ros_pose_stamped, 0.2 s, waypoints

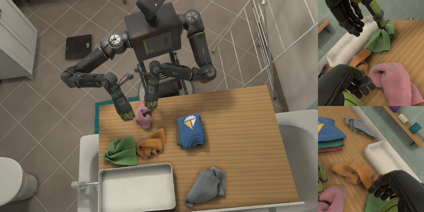R 423 -260 1025, 1 0 -100, 98 20 1, 60, tips 15 9 124, 21 84 125, 4 84 125, -13 85 122, -28 87 109. L 370 -139 947, 6 -6 -100, -85 53 -8, 44, tips 14 -17 124, 22 -76 125, 4 -75 125, -13 -75 122, -27 -77 109. Base. Camera 961 -108 2248, -39 1 -92, 28 96 -11
right_pose: {position: {x: 0.4226, y: -0.2595, z: 1.0245}, orientation: {x: 0.633, y: 0.774, z: 0.004, w: 0.002}}
right_gripper: {position: 0.0597}
right_thumb: {thumb_x: 0.0151, thumb_y: 0.0092, thumb_z: 0.1244}
right_index: {index_x: 0.0207, index_y: 0.0837, index_z: 0.1252}
right_middle: {middle_x: 0.0038, middle_y: 0.0841, middle_z: 0.1250}
right_ring: {ring_x: -0.0128, ring_y: 0.0851, ring_z: 0.1216}
right_little: {little_x: -0.0276, little_y: 0.0872, little_z: 0.1091}
left_pose: {position: {x: 0.3704, y: -0.1394, z: 0.9475}, orientation: {x: -0.485, y: 0.874, z: -0.041, w: 0.012}}
left_gripper: {position: 0.0439}
left_thumb: {thumb_x: 0.0142, thumb_y: -0.0169, thumb_z: 0.1237}
left_index: {index_x: 0.0217, index_y: -0.0765, index_z: 0.1255}
left_middle: {middle_x: 0.0037, middle_y: -0.0751, middle_z: 0.1253}
left_ring: {ring_x: -0.0127, ring_y: -0.0754, ring_z: 0.1220}
left_little: {little_x: -0.0273, little_y: -0.0773, little_z: 0.1094}
base: {forward: 0.0000, left: 0.0000, turn_left: 0.000}

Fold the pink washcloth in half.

right_pose: {position: {x: 0.4227, y: -0.2594, z: 1.0245}, orientation: {x: 0.633, y: 0.774, z: 0.004, w: 0.002}}
right_gripper: {position: 0.0600}
right_thumb: {thumb_x: 0.0152, thumb_y: 0.0090, thumb_z: 0.1244}
right_index: {index_x: 0.0206, index_y: 0.0838, index_z: 0.1252}
right_middle: {middle_x: 0.0038, middle_y: 0.0843, middle_z: 0.1250}
right_ring: {ring_x: -0.0128, ring_y: 0.0852, ring_z: 0.1216}
right_little: {little_x: -0.0275, little_y: 0.0872, little_z: 0.1091}
left_pose: {position: {x: 0.3681, y: -0.1427, z: 0.9364}, orientation: {x: -0.508, y: 0.861, z: -0.028, w: 0.006}}
left_gripper: {position: 0.0431}
left_thumb: {thumb_x: 0.0140, thumb_y: -0.0173, thumb_z: 0.1240}
left_index: {index_x: 0.0216, index_y: -0.0761, index_z: 0.1254}
left_middle: {middle_x: 0.0038, middle_y: -0.0756, middle_z: 0.1253}
left_ring: {ring_x: -0.0127, ring_y: -0.0760, ring_z: 0.1220}
left_little: {little_x: -0.0275, little_y: -0.0772, little_z: 0.1094}
base: {forward: 0.0001, left: 0.0001, turn_left: 0.000}
